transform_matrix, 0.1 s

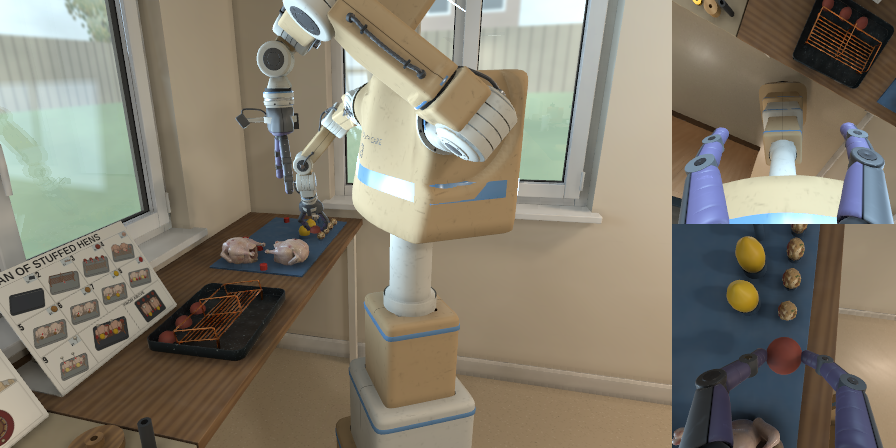R 89 -748 85, -18 -40 -90, -91 41 0, 37, tips 0 -27 146, 0 27 146. L 284 -20 453, 0 0 -100, 0 -100 0, 126, tips 0 75 146, 0 -74 147. Base. Camera 391 902 659, -22 -92 -32, -97 24 -3
right matrix: -0.373 -0.910 -0.179 0.089 -0.816 0.414 -0.404 -0.748 0.441 -0.005 -0.897 0.085; gripper: 0.037; thumb: 0.000 -0.027 0.146; index: 0.000 0.027 0.146
left matrix: 1.000 -0.001 -0.001 0.284 -0.001 -1.000 0.002 -0.020 -0.001 -0.002 -1.000 0.453; gripper: 0.126; thumb: 0.000 0.075 0.146; index: 0.000 -0.074 0.147
base: 0.000 0.000 0.000

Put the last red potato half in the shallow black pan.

right matrix: -0.272 -0.954 -0.129 0.127 -0.856 0.301 -0.420 -0.716 0.440 -0.004 -0.898 0.112; gripper: 0.022; thumb: 0.000 -0.014 0.142; index: 0.000 0.008 0.141
left matrix: 1.000 -0.001 0.000 0.284 -0.001 -1.000 0.002 -0.020 0.000 -0.002 -1.000 0.453
base: 0.000 0.000 -0.001
